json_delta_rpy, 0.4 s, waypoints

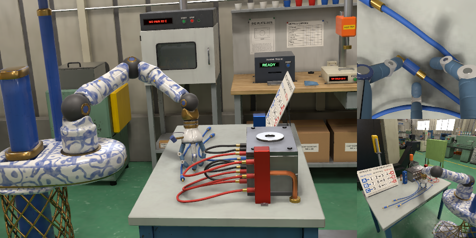R 503 30 858, 2 -18 -98, -9 98 -18, 48, tips 0 -33 147, 28 16 147, -27 16 147. Base. Camera 535 -1761 1525, -4 97 -26, 100 3 -6

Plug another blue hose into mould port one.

{"arm": {"position": {"x": -0.1, "y": 0.2, "z": -4.2}, "rotation": {"roll": 0.1, "pitch": 0.3, "yaw": 0.0}, "thumb": {"thumb_x": 0.0, "thumb_y": 1.3, "thumb_z": 0.6}, "index": {"index_x": -1.0, "index_y": 0.0, "index_z": 0.0}, "middle": {"middle_x": -0.7, "middle_y": 0.5, "middle_z": 0.0}}}
